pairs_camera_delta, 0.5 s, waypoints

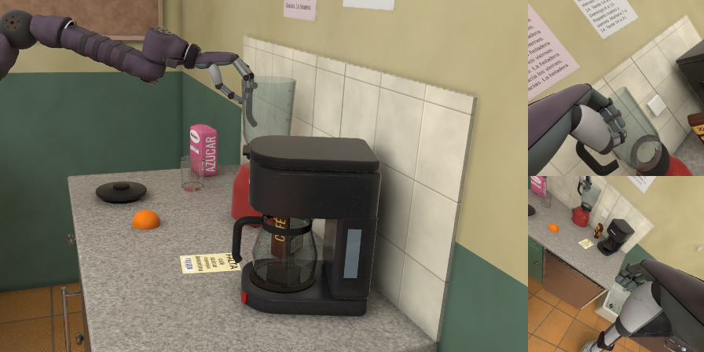R -572 -98 728, -4 95 31, 94 -7 34, 114, tips 15 -24 137, 21 109 141, 4 109 141, -13 110 136, -28 111 118. L -54 -202 1453, 54 81 23, -84 50 21, 0, tips 16 -33 139, 21 -49 140, 4 -46 139, -13 -48 135, -28 -65 120. Camera 1496, 4 -95 -31

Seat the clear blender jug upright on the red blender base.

R: position x=+0 y=+0 z=+0 rotation rx=+0.1 ry=+0.0 rz=+0.0 | L: position x=+0 y=+10 z=+8 rotation rx=+0.3 ry=+0.2 rz=-0.7 thumb thumb_x=-3 thumb_y=-26 thumb_z=-10 index index_x=-2 index_y=+13 index_z=-6 middle middle_x=+1 middle_y=+5 middle_z=-3 ring ring_x=+1 ring_y=+4 ring_z=-2 little little_x=+0 little_y=+0 little_z=+0
